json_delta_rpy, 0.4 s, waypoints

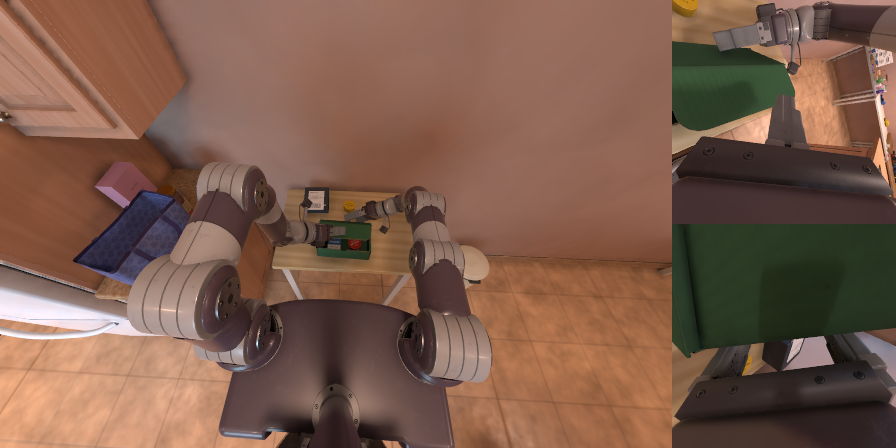R 563 -37 114, 1 82 -57, -41 53 75, 90. L 408 10 266, 40 -75 -53, -44 -66 61, 0. Base. Camera 13 3 922, 54 3 -84, 6 -100 0

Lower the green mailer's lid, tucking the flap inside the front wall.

{"right": {"position": {"x": 0.9, "y": 1.3, "z": -0.4}, "rotation": {"roll": 0.1, "pitch": 0.4, "yaw": -0.5}}, "left": {"position": {"x": 1.5, "y": -8.5, "z": -5.5}, "rotation": {"roll": 3.2, "pitch": -1.7, "yaw": -0.3}}, "base": {"forward": -0.2, "left": 0.1, "turn_left": 0.0}}
